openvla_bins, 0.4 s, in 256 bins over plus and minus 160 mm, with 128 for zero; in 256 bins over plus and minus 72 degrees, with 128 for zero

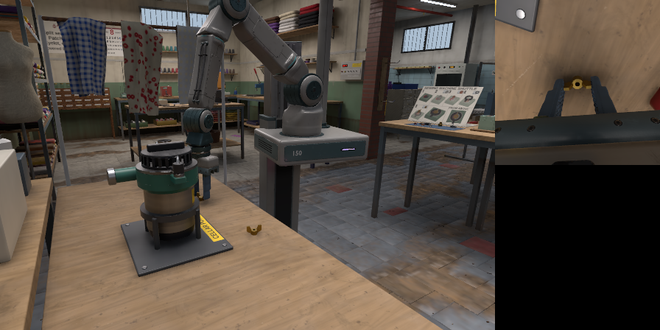R -142 87 942, 0 96 27, -80 -16 57, 35. Base. Camera 355, -1 -96 -27

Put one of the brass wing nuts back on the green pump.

128 117 125 128 128 128 0 128 128 128
